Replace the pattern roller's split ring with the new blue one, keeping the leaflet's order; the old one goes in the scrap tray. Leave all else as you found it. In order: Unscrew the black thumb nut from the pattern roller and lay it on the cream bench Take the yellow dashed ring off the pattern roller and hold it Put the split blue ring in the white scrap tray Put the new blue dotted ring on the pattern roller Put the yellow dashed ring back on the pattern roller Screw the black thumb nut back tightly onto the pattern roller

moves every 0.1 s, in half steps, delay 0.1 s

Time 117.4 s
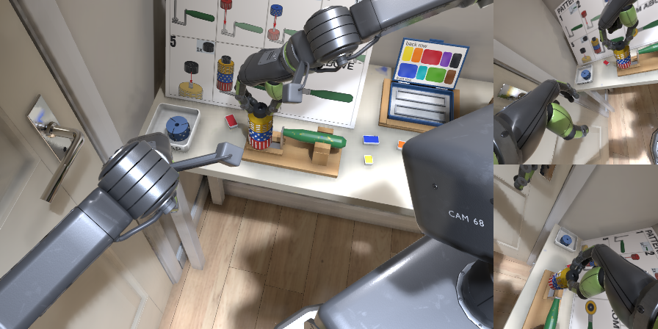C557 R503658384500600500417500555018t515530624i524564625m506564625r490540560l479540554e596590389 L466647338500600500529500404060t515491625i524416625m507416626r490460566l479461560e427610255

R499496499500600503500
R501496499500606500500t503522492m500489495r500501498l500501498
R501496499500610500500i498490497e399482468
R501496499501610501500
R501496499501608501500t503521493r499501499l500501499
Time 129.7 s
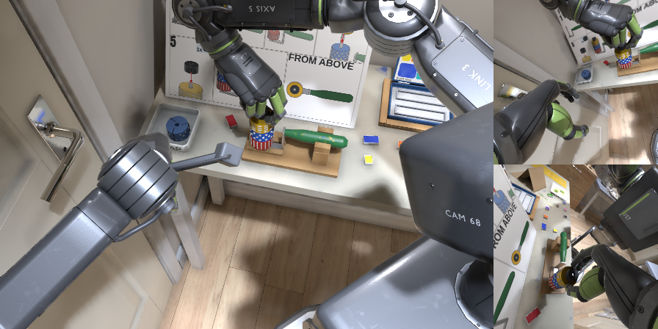C557 R503658384500600499590500456036t515521624i524573625m506573625r490539564l478539557e548597373 L466647338500600500529500404060t515491625i524416625m506416626r490460566l479461560e427610255

R504498501500394497500r500501501e509492506
R501498501500394500500r500501501l500500502e526498520
R500496500501394501500r500501501l500500501e528468511
R501496499500394500500e533444501
R501496499500394497500
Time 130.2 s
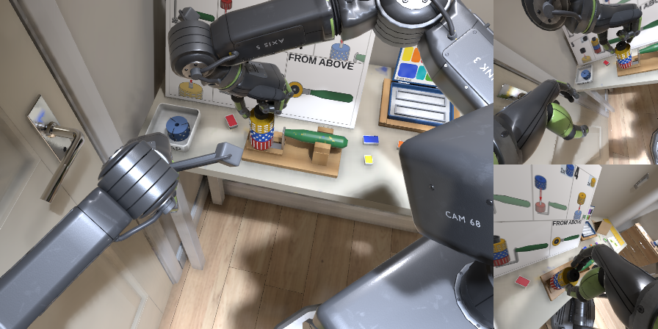C557 R503659384500600500590500544036t515521624i524573625m506573625r490540565l479539560e553594375 L466647338500600500529500404060t515491625i524416625m506416626r490460566l479461560e427610255

R503498500499396499500
R503498500500396500500
R503498500500394500500e577490536
R503498497499394499500
R503498497499394499500
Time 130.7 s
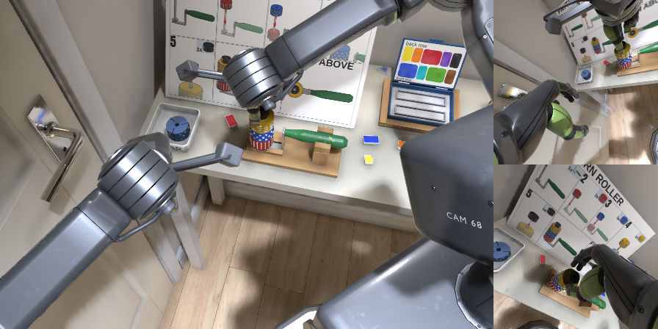C557 R503658384501600500501500600036t515521624i524573625m506573625r490540566l479539560e573585383 L466647338500600500529500404060t515491625i524416625m506416626r490460566l479461560e427610255

R503498500500394500500
R503498500500394500500
R504500501499396499500
R504500501499406499500
R504500501497418500500
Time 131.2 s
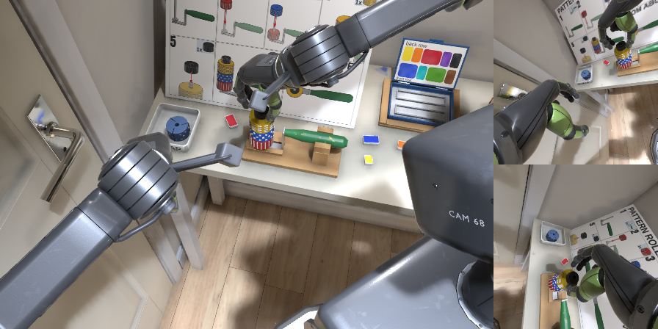C557 R503658383501600500423501563036t515521624i524573625m506573625r490540566l479539560e593589389 L466647338500600500529500404060t515491625i524416625m507416626r490460566l479461560e427610255

R501498501499430501500
R501498501499444501500
R500498500499460501500
R503500500499478499500e501508501
R503498500499490499500
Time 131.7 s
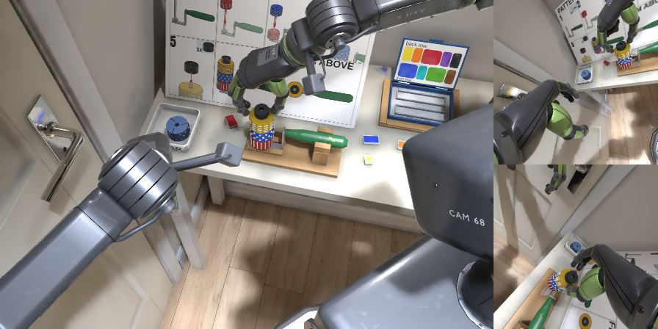C557 R503658384500600500400500507036t515521624i524573625m506573625r490540566l479539560e601596391 L466647338500600500529500404060t515491625i524416625m506416626r490460566l479461560e427610255

R501498499500496500500
hold
hold
Rt500502500i500498500m500499500
Rt500508500i500492500m500493500
Rt501512498i499495499m500495499r500500499l500500499
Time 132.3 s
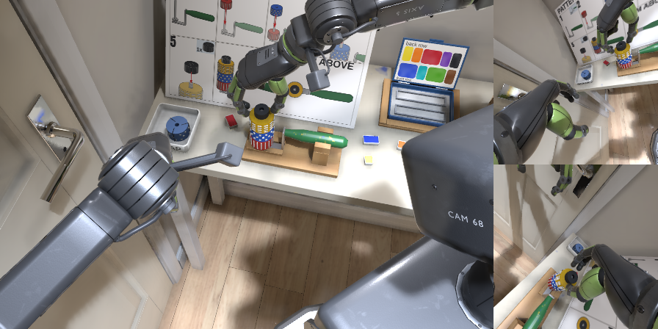C557 R503658384500600500400500504035t515522624i524572625m506572625r490540566l479539560e601596391 L466647338500600500529500404060t515491625i524416625m506416626r490460566l479461560e427610255

Rt500504500i500495500m500496500r500500501l501500500
Rt500497500i500496500m500496500
Ri500502501m500497501r500500501l500500501
Rm500496500
Rt501513497i499495498m500496498r500500499l500500499
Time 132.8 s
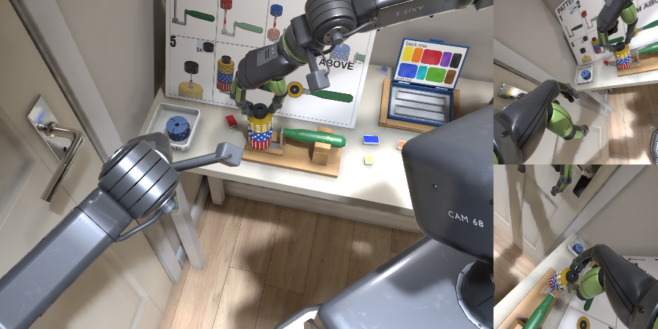C557 R503658384500600500400500504027t515524624i524566625m506565625r490540566l479539560e601596391 L466647338500600500529500404060t515491625i524416625m506416626r490460566l479461560e427610255

Rt503529491i498485496m500489495r500500497l500500497
Rt505541482i498478492m499483491l501500497
Rt504536484i498482494r500500497
R501498499500522500500t504536483i497482493m499482491r500500497l501501497
R501496499500552500500t504535484m499482492
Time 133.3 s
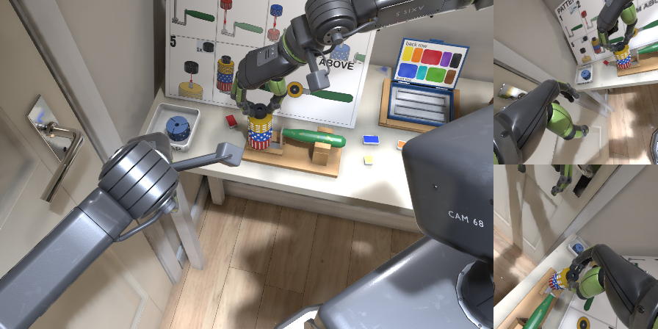C557 R503658384500600500400500506017t516530623i524563625m506564624r490540563l479539557e601595391 L466647338500600500529500404060t515491625i524416625m506416626r490460566l479461560e427610255

R501496499501568501500t503532486i497484494m500483493r500500497e480474492
R501496499501578501500t503529488i498485495m500485494r500500497l500500498
R501496499500588503500t502526490i499487496m501487495l500500498
R501496499500598503500t502522492i499489496m499490495r499501497l500500498
R500496497501604501500t502520494i499490497m499491496l500501498
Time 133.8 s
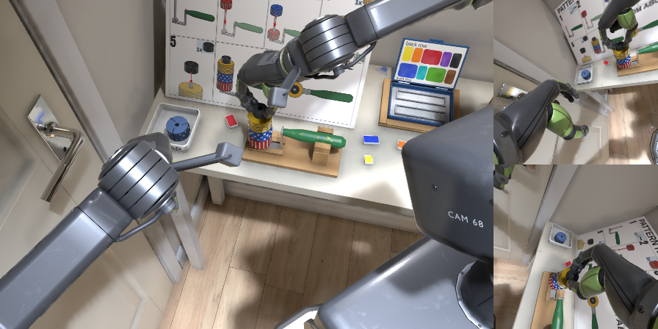C557 R503658384500600499428501569018t515530623i524563625m507564625r491540559l479540553e590589388 L466647338500600500529500404060t515491625i524416625m506416626r490460566l479461560e427610255

R500496497500608500500t502517495i498491498e399474468
R501496499500610500500t502516495i498492498r500501499
R501496499501610501500r500501499l500501499
R503498497500608500500t502516495
R504498499500610500500i499492497r500501499
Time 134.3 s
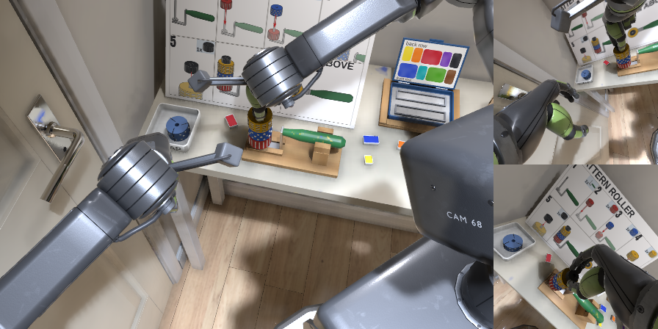C557 R503658384500600500509500600019t515530624i523563625m506564625r490541557l478541551e570586382 L466647338500600500529500404060t515491625i524416625m506416626r490460566l479461560e427610255

R504498499500610500500t502517495r500502499
R504498499500610500500e438522469
R503498497499608501500t503519494i499491497m500490496e450540482
R504498499500606500500t503521493i499490497
R506500500500608500500t503522493i498489497m499488496e467524482
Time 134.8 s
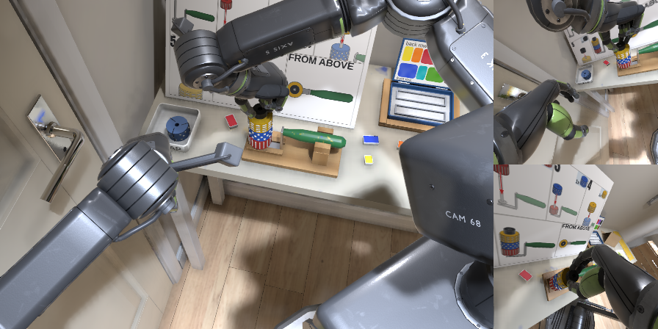C557 R503659384500600500594500535019t515529624i524563625m506564625r490543556l478542551e551596375 L466647338500600500529500404060t515491625i524416625m506416626r490460566l479461560e427610255

R504498499501606501500e474504480
R504498499501608501500
R504498499500608503500t503520494
R503500500500608503500t502518494i499491497m500490496e530532532
R504500501501608501500t502516495m501491496
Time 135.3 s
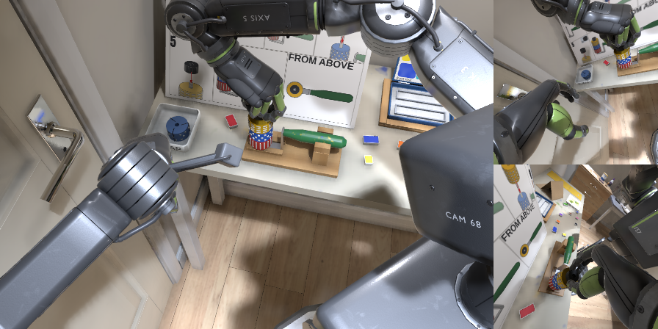C557 R503658384500600500580500439018t515529624i523563625m505564625r490543556l478542551e551601376 L466647338500600500529500404060t515491625i524416625m506416626r490460566l479461560e427610255

R506500500501608501500t502515496i499492498m501492497
R504500499501608501500t502515496i499493498
R504500499500608503500m499493497
R503500500500606503500t502515496i499494498
R503500500501608501500
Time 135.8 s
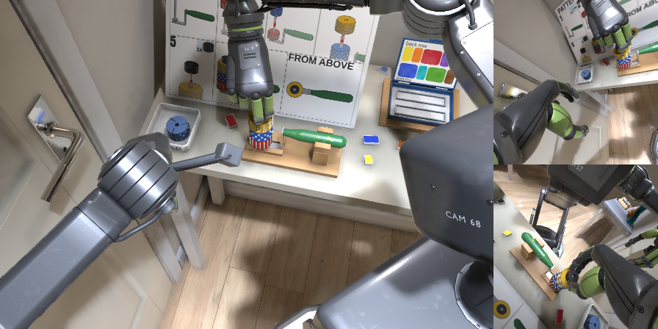C557 R503658384501600500491500400019t515528624i524562625m506563625r490543556l478542551e573599388 L466647338500600500529500404060t515491625i524416625m506416626r490460566l479461560e427610255

R503500497501596501500t502514496m500494498
R503500497501568504500t502515496m500493498
R504500499501540504500
R503500500501520501500t502516495i499493498m500492497
R501500499500508500500
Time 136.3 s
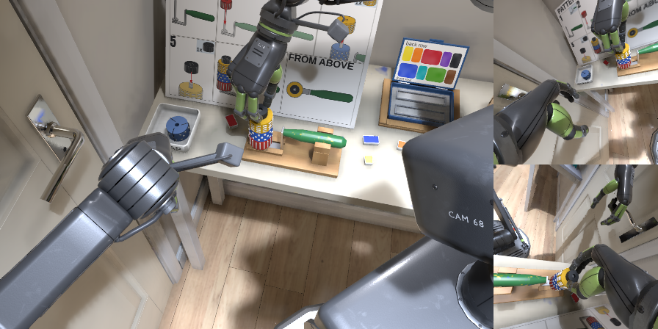C557 R503658384500600500432500427019t515529624i524562625m506564625r490543556l478542551e588593390 L466647338500600500529500404060t515491625i524416625m506416626r490460566l479461560e427610255

hold
hold
R504500499500494500500t502513497i499494499m500494498
R504500499500482500500t501505499i499498499m500498499
R501500499501448499500t500499500i500501500m500501500
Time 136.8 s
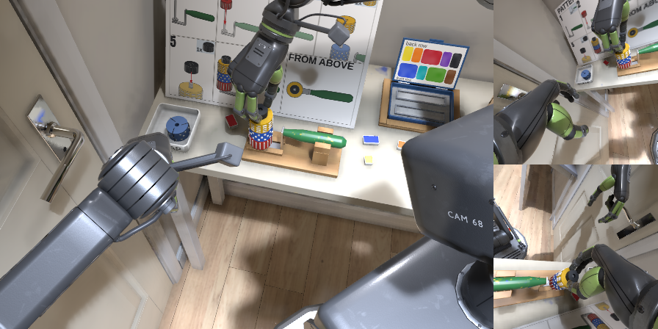C557 R503658384500600499433500426019t515529624i524563626m506564625r490543556l478542551e587594390 L466647338500600500529500404060t515491625i524416625m506416626r490460566l479461560e427610255

R501500499501412499500t499497500i500503500m500503500
R501500499499394499500t499495500i500505500m500505500
R501500499499390499500t499493500i500509500m500508500r500499502l500499501
R501498499499390499500i500507500m500506500r500498506l501498505
R503496497499390499500t500498500i500504500r500498504l500498504
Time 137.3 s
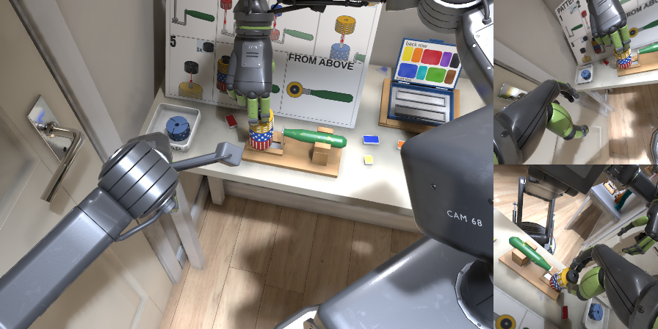C557 R503659384500600500511500401033t515522624i524570625m506571625r490543557l478541551e563603384 L466647338500600500529500404060t515491625i524416625m506416626r490460566l479461560e427610255

R503496497500392497500r500498507l501498504
R503496497501392499500l501498503e432482450
R501496499501392499500r500499505e449460450
R503494500500392497500l500500502
R503496500500392497500e490480485
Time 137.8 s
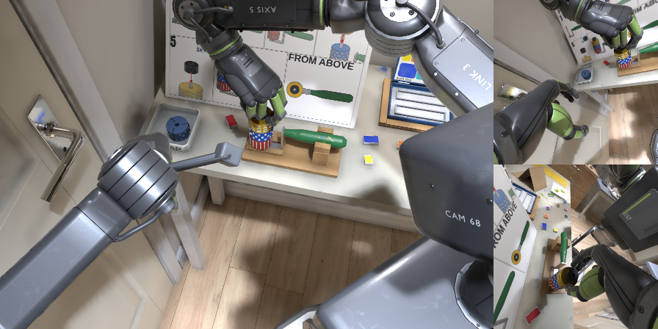C557 R503659384500600500590500456036t515521624i524572625m506573625r490540565l479538557e548598373 L466647338500600500529500404060t515491625i524416625m506416626r490460566l479461560e427610255

R503498500499394499500e511492506
R503496500500394500500l500500501e526498520
R500496500501394501500l500500501e528470511
R500496500501392499500e533444501
R501496499500392497500
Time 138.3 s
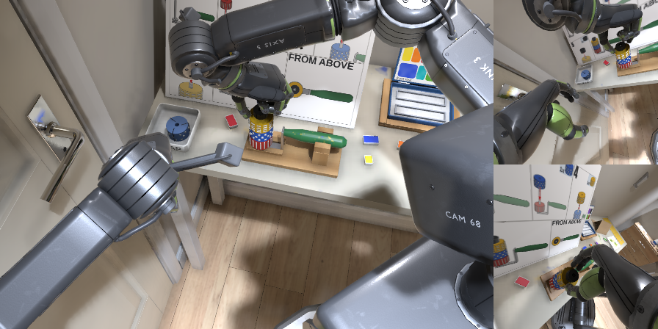C557 R503659384500600500585500552035t515521624i524572625m506573625r490540566l478538559e555590375 L466647338500600500529500404060t515491625i524416625m506416626r490460566l479461560e427610255

R503498497499394499500
R503498500500394500500
R503498500500394500500
R504498499499394499500
R504498499499392499500
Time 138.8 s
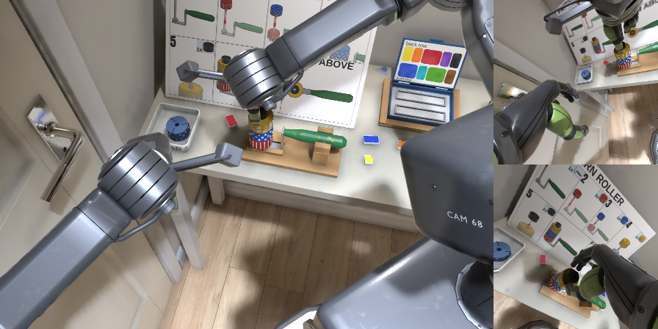C557 R503659384501600500501500600035t515521624i524572625m506573625r490540566l478539559e573585382 L466647338500600500529500404060t515491625i524416625m506416626r490460566l479461560e427610255

R503498500500394500500
R503498500500394500500
R503500500499396499500
R503500500499408499500
R503498500497420500500
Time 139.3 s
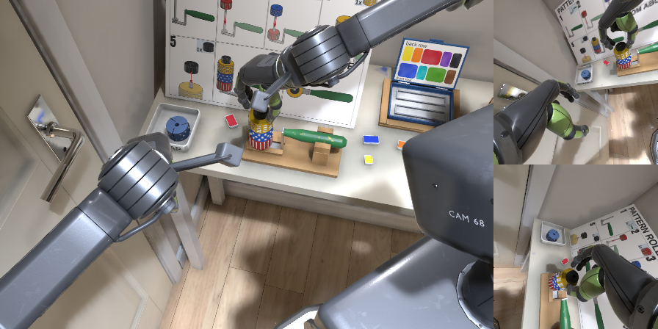C557 R503659383501600500422501563035t515521624i524572625m506573625r490540566l478539559e593589389 L466647338500600500529500404060t515491625i524416625m506416626r490460566l479461560e427610255

R501498501499430501500
R501498501499442501500
R501500501499458501500
R503498500500476500500
R503498500500490500500
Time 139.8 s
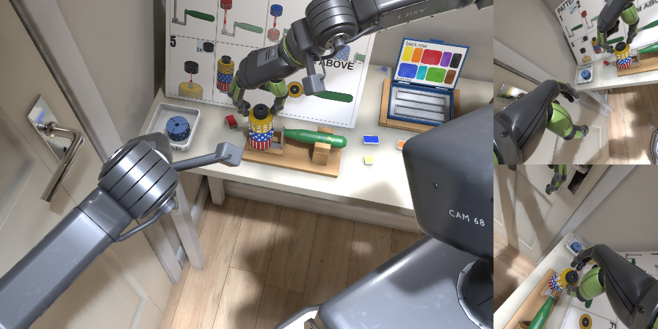C557 R503659384500600500400500506035t515521624i524572625m506573625r490540566l478539559e601597391 L466647338500600500529500404060t515491625i524416625m506416626r490460566l479461560e427610255

R501498499499496499500
hold
hold
Rt500501500i500499500m500499500
Rt500511500i500489500m500489500
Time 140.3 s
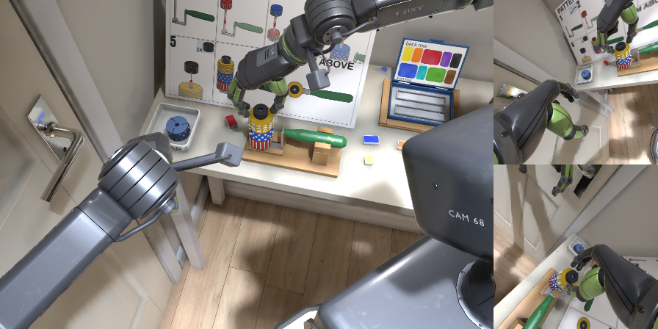C557 R503658384501600499400501503035t515522624i524572625m506572625r490540566l478539559e601597392 L466647338500600500529500404060t515491625i524416625m506416626r490460566l479461560e427610255

Rt501511498i499494499m500495499r500500499l501501500
Rt500504500i500495500m500496500r499500500
Rt500502500i500498500m500499500r499500500
R501498499t501516495i499489497m500491497r500500499l500500499
Rt503532487i497482494m499484493r500500497l500500497
Rt505539481i497479491m499481491
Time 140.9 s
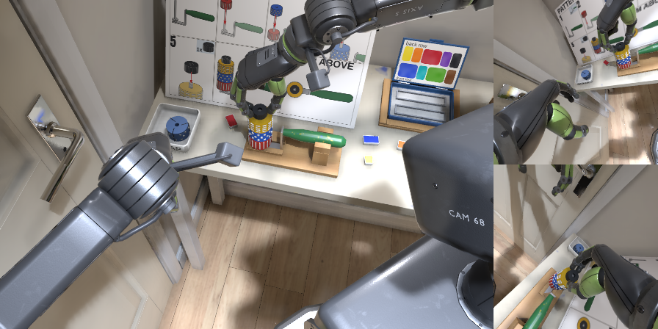C557 R503659384501600499400501503019t515529624i524564625m506564625r490540565l479539559e601597392 L466647338500600500529500404060t515491625i524416625m506416626r490460566l479461560e427610255

Rt505537482i497480492r500500497
R503498500501518501500t506537482i497479492r500500497l501501498
R501498499501548501500l501501498
R500496497500568500500t505535484i496481493m499482492r500500497l501501498
R500496497500578500500t505532486i496482494m499483493r500501497l500500498
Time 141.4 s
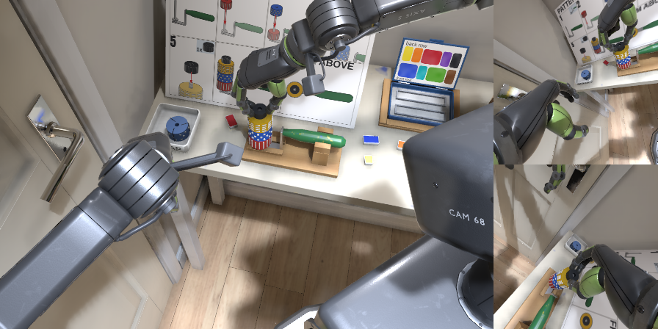C557 R503659384500600500402500519017t515531623i525563625m506564625r490540561l479540555e600594391 L466647338500600500529500404060t515491625i524416625m506416626r490460566l479461560e427610255

R500496500501584501500t504529488i497483494m500485494l500500498
R501496499501592501500t504526490i497485495m501487495r500501497l500500498
R501496499501602501500t504524491i497486495m501488495l500501498
R500496497501608501500t504521492i497487495m500489495r500501498
R500496497500610500500t503520493i498488496m499490496
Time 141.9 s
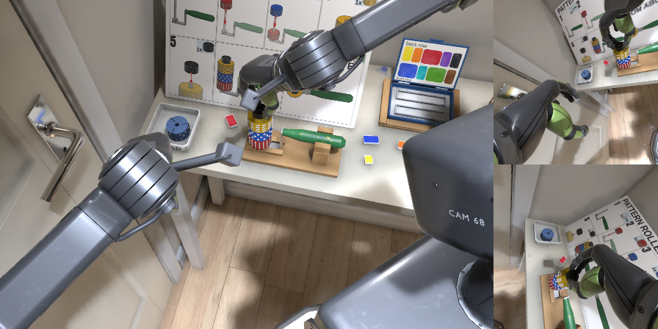C557 R503659384500600500446500584018t514530624i524564625m506564625r490541557l478541552e586587387 L466647338500600500529500404060t515491625i524416625m506416626r490460566l479461560e427610255

R501498499500610500500r500502499
R501498499500608500500t504523492i498487495m499489495e412506464
R503496497500610500500t504525491i497486495m500488495
R506496497500610500500t505527489i497485494m500487494
R506498497500608500500t505529489i497484495m500486494e439522471
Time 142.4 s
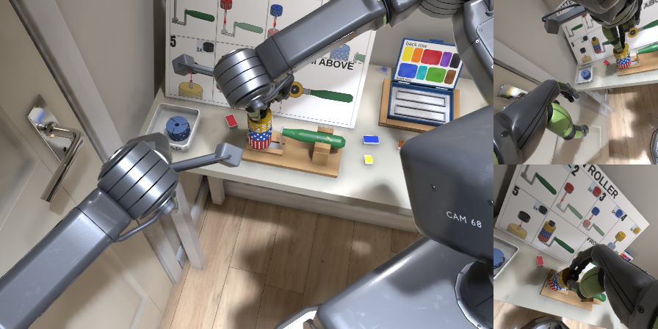C557 R503659384500600500544500590018t514530624i524563625m505564625r490543556l478541551e562588379 L466647338500600500529500404060t515491625i524416625m506416626r490460566l479461560e427610255

R503498497499608501500t505529488i498484494e450540482
R503498497500610503500
R506500500500608500500t504528489e466528483
R504498499500608500500e472508478
R504498499501606501500t503526490i497486495m500488495
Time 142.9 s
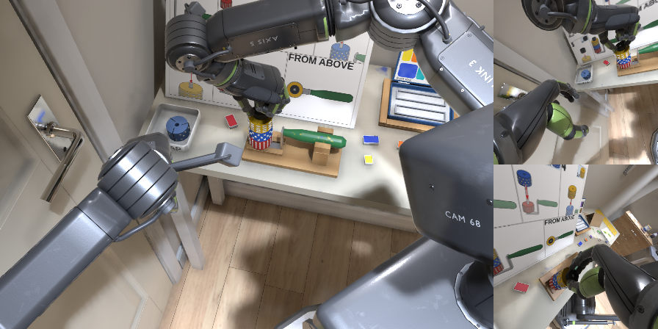C557 R503659384501600499600499510017t515530624i525563625m506563625r490543556l478541551e549597374 L466647338500600500529500404060t515491625i524416625m506416626r490460566l479461560e427610255

R504498499501600501500
R504498499501576501500t503525491m500489495
R503498500501546501500t504524491i497487495
R504498499499522501500
hold
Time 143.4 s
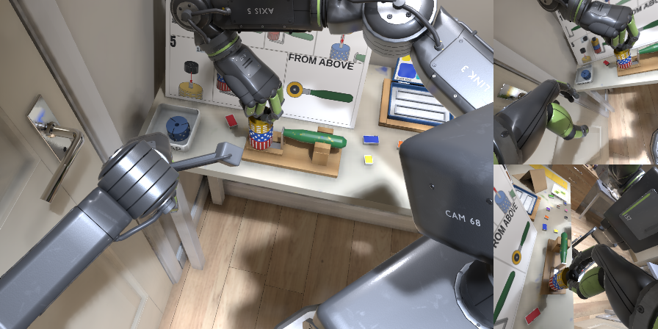C557 R503659384501600500578499437018t515530624i525563625m506563625r490543556l478541551e550600375 L466647338500600500529500404060t515491625i524416625m506416626r490460566l479461560e427610255

hold
hold
R503498500501520501500e509514511
R503498500501540501500t503525490i497486495m500488495
R504498501500548500500
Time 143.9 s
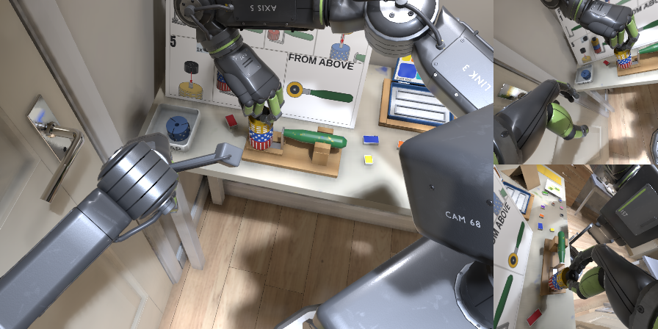C557 R503659384500600500569500428018t515530624i525563625m506563625r490543556l478541551e552602378 L466647338500600500529500404060t515491625i524416625m506416626r490460566l479461560e427610255

R504498499500548500500
R504498499500548500500
R503498500501548501500
R503498500501546501500t504527490i497485495
R504498499500548500500
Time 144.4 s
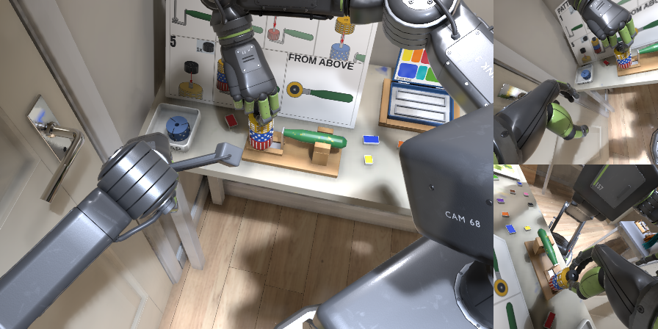C557 R503659384501600500531500405018t515530624i525563625m506563625r490543556l478541551e561602383 L466647338500600500529500404060t515491625i524416625m506416626r490460566l479461560e427610255

R503498500500548500500
R503498500500548503500
R503498500500548503500t506525491i496486495
R501498499501546501500
R501498499500534500500t509524492i497487496m499488495
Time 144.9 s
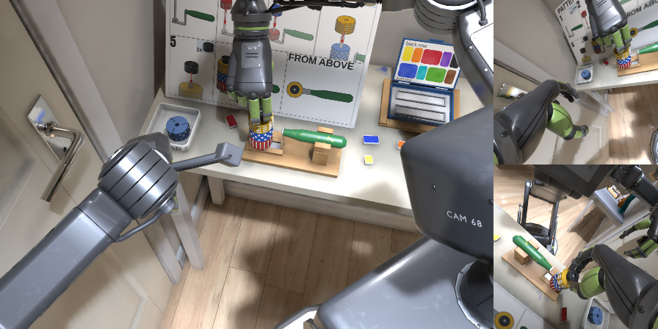C557 R503659384501600500487500401018t511530624i524563625m507564625r490543556l478541551e573600388 L466647338500600500529500404060t515491625i524416625m506416626r490460566l479461560e427610255

R501498499499522501500
R501498499500518500500
R503498500501516501500t511523492i497489496m499489495
R501498499501516501500t512522493m499490496
R501498499500516500500t512521493
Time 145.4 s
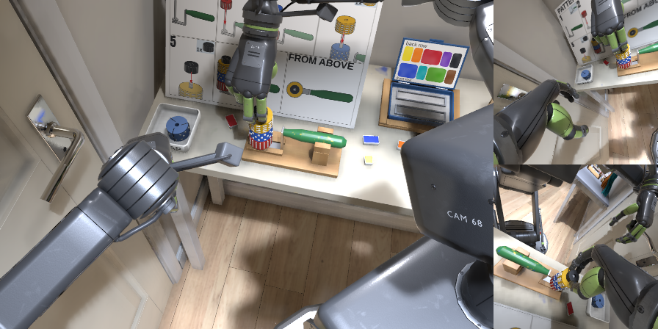C557 R503659384500600500467500405018t511530624i524562625m506563625r490543556l478541551e578598389 L466647338500600500529500404060t515491625i524416625m506416626r490460566l479461560e427610255

R501498499500518500500i498490496
R501498499500518500500t512522493i498489496
R501498499500500500500t512524492
hold
hold
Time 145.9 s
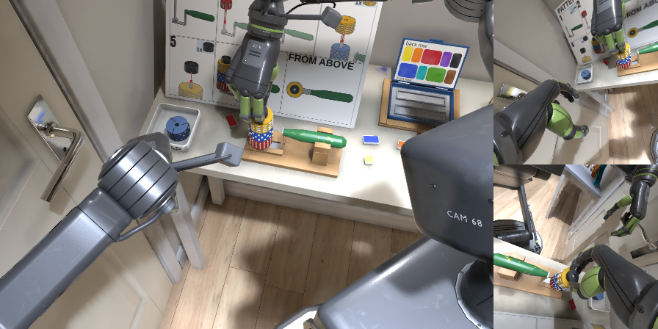C557 R503659384501600500461500408018t512529624i523562625m506563625r490543556l478541551e579598389 L466647338500600500529500404060t515491625i524416625m506416626r490460566l479461560e427610255

hold
Rt513523492i498488496m500490496
Rt512522492
Rt506511497i499494498m500495498
R504496499t499500500i500501500m499500500
Rt500498500i500503500m499503500
Rt500496500i500505500m500505500
R503494500t502489500i500512500m500512500r500499502l500499501
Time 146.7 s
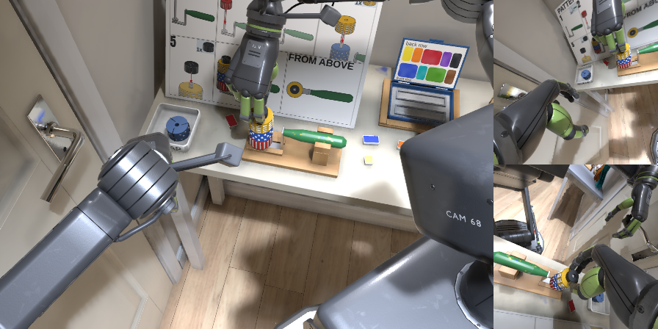C557 R503658384501600500461500408023t511527624i524565625m506566625r490543556l478541551e579598389 L466647338500600500529500404060t515491625i524416625m506416626r490460566l479461560e427610255

R503492500t503480500i500519500m500519500r500499504l500499503
R503484500t503484500r500497505l501497504
R504472499t502491500m500509500r500499506l501499505
R511464500
R521466501r500500504l500500503
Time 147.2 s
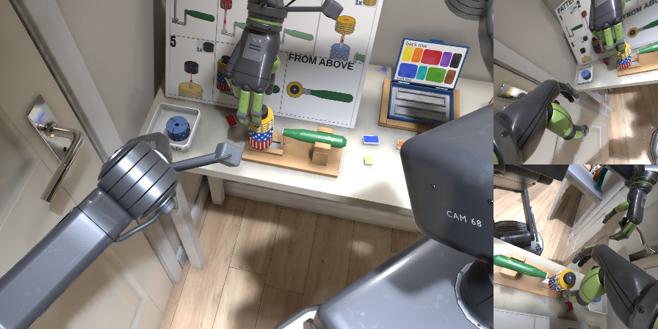C557 R504653384501600500460500408060t514509624i524584625m506584625r490541563l479539557e580595389 L466647338500600500529500404060t515491625i524416625m506416626r490460566l479461560e427610255

R538474504
R554484505r500500502l500500502
R572488509
R586486509
R589486509
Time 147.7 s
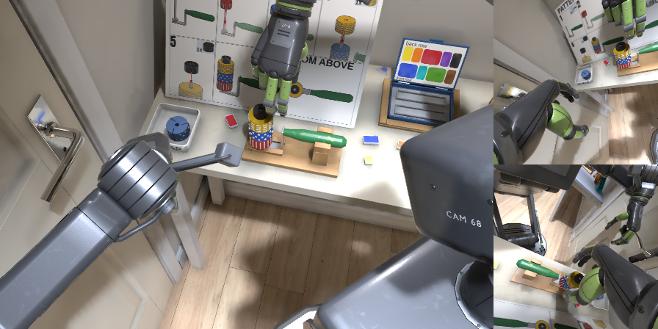C557 R519649385501600500460500408060t514509624i524584625m506584625r490541565l479539559e596592390 L466647338500600500529500404060t515491625i524416625m506416626r490460566l479461560e427610255

R582486508
R569488506
R554492505
R534494503
hold
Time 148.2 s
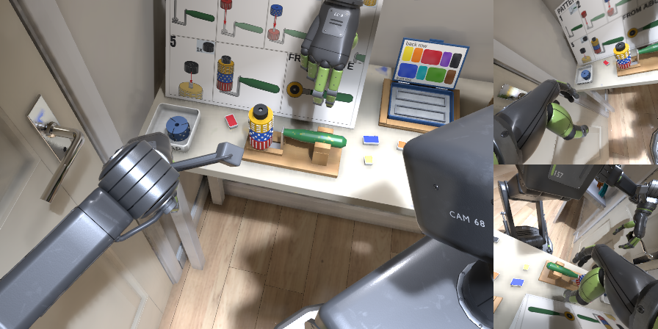C557 R536646387500600500460500408060t514509624i524584625m506584625r490541566l479539559e611593389 L466647338500600500529500404060t515491625i524416625m506416626r490460566l479461560e427610255

hold
hold
hold
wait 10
R501500499
hold
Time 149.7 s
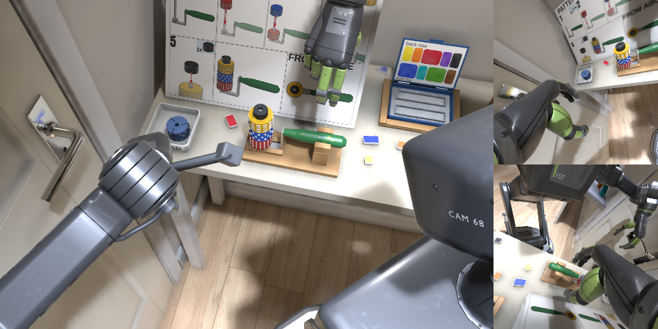C557 R536646387501600500460500408060t514509624i524584625m506584625r490541566l479539559e611592389 L466647338500600500529500404060t515491625i524416625m506416626r490460566l479461560e427610255

hold
hold
hold
hold
hold
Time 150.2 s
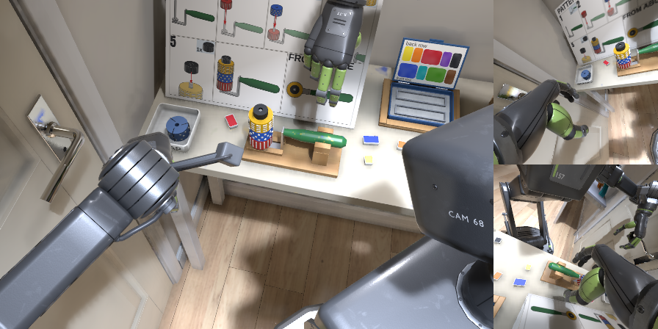C557 R536646387501600499460500408060t514509624i524584625m506584625r490541566l479539559e611593389 L466647338500600500529500404060t515491625i524416625m506416626r490460566l479461560e427610255

done
